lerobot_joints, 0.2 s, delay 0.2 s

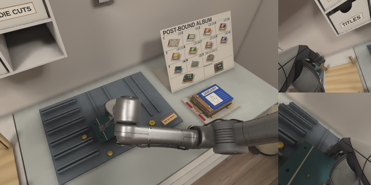R joints 19 12 -33 98 -13 -88 61, 619 -171 819, 2 -1 -100, 91 -42 2, 104, tips 8 -15 129, 25 113 135, 7 114 134, -12 113 131. L joints 64 64 -48 117 58 -85 63, 673 252 1166, 0 0 -100, -100 0 0, 104, tips 9 10 133, 25 -112 135, 7 -113 135, -11 -113 131. Torso joints 787. Base. Camera 280 118 1473, 40 -54 -74, -81 -59 0
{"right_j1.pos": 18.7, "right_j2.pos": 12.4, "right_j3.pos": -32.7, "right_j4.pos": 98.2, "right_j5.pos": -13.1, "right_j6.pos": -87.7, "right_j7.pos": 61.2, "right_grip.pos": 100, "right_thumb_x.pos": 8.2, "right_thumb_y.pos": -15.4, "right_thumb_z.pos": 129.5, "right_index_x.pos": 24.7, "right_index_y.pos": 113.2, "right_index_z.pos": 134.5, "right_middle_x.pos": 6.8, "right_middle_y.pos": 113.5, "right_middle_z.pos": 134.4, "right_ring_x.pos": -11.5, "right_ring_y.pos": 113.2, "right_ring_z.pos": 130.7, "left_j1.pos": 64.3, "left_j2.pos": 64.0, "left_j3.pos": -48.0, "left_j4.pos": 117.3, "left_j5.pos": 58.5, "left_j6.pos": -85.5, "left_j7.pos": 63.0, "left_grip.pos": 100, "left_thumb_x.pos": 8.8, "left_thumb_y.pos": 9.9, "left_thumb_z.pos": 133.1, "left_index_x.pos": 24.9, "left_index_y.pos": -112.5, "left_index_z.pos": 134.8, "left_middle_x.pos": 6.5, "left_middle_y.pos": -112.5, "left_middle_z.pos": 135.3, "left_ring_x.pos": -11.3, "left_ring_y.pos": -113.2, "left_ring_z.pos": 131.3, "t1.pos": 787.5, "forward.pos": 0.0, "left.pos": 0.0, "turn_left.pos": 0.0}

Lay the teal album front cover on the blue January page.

{"right_j1.pos": 19.7, "right_j2.pos": 12.9, "right_j3.pos": -32.6, "right_j4.pos": 100.2, "right_j5.pos": -12.1, "right_j6.pos": -90.4, "right_j7.pos": 60.7, "right_grip.pos": 94, "right_thumb_x.pos": 6.2, "right_thumb_y.pos": -10.4, "right_thumb_z.pos": 130.5, "right_index_x.pos": 24.1, "right_index_y.pos": 106.2, "right_index_z.pos": 137.1, "right_middle_x.pos": 6.9, "right_middle_y.pos": 112.6, "right_middle_z.pos": 134.5, "right_ring_x.pos": -11.5, "right_ring_y.pos": 109.4, "right_ring_z.pos": 131.8, "left_j1.pos": 64.3, "left_j2.pos": 64.0, "left_j3.pos": -48.1, "left_j4.pos": 117.3, "left_j5.pos": 58.5, "left_j6.pos": -85.5, "left_j7.pos": 63.0, "left_grip.pos": 100, "left_thumb_x.pos": 8.8, "left_thumb_y.pos": 9.9, "left_thumb_z.pos": 133.1, "left_index_x.pos": 24.9, "left_index_y.pos": -112.5, "left_index_z.pos": 134.8, "left_middle_x.pos": 6.5, "left_middle_y.pos": -112.5, "left_middle_z.pos": 135.3, "left_ring_x.pos": -11.3, "left_ring_y.pos": -113.2, "left_ring_z.pos": 131.3, "t1.pos": 787.6, "forward.pos": 0.1, "left.pos": -0.1, "turn_left.pos": 0.0}
